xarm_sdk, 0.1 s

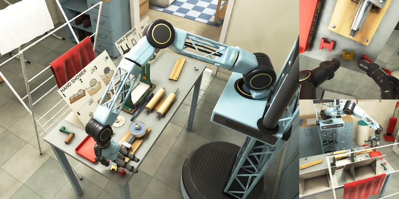R 522 577 65, -9 -4 -99, -94 -33 10, 36, tips 0 -31 176, 30 119 162, 0 29 178, -30 125 157. Camera 64 1009 1160, 34 -60 -73, -87 -49 0
arm.set_servo_cartesian([522.3, 576.8, 65.3, 174.2, -0.2, -70.4])
arm.set_gripper_position(203)
arm.move_thumb(0.0, -31.1, 175.6)
arm.move_index(30.3, 118.8, 162.1)
arm.move_middle(0.0, 28.7, 178.4)
arm.move_ring(-30.3, 124.8, 156.8)

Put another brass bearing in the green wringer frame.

arm.set_servo_cartesian([522.4, 577.0, 62.6, 174.2, -0.2, -70.4])
arm.move_thumb(0.0, -30.6, 175.6)
arm.move_index(30.3, 124.3, 156.5)
arm.move_middle(0.0, 28.6, 178.4)
arm.move_ring(-30.3, 125.0, 156.9)
